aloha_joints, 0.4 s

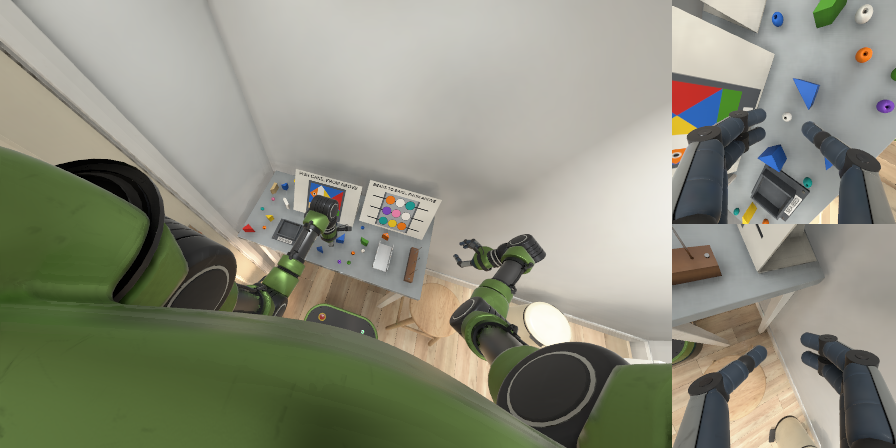R joints 30 19 64 18 -109 -23, 544 -369 80, 44 34 -83, 88 -33 34, 37, tips 0 -28 146, 12 26 147, -12 26 147. L joints -8 -5 99 12 -107 25, 454 157 90, 39 2 -92, -88 -29 -38, 39, tips 0 28 146, 12 -28 147, -12 -28 147. Torso joints 813. Base. Camera 92 19 957, 41 14 -90, 32 -95 0
[-0.134, -0.087, 1.725, 0.217, -1.873, 0.436, 0.31, 0.000, 0.028, 0.146, 0.012, -0.028, 0.147, -0.012, -0.028, 0.147, 0.527, 0.329, 1.113, 0.314, -1.896, -0.396, 0.29, 0.000, -0.028, 0.146, 0.012, 0.026, 0.147, -0.012, 0.026, 0.147, 0.813, 0.000, 0.000, 0.000]

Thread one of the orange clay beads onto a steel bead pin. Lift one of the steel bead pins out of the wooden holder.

[-0.196, -0.070, 1.689, 0.341, -1.869, 0.658, 0.14, 0.000, 0.019, 0.143, 0.012, -0.020, 0.145, -0.012, -0.020, 0.145, 0.656, 0.135, 1.271, 0.577, -1.876, -0.446, 0.12, 0.000, -0.013, 0.143, 0.012, 0.015, 0.144, -0.012, 0.015, 0.144, 0.813, 0.000, 0.000, 0.000]
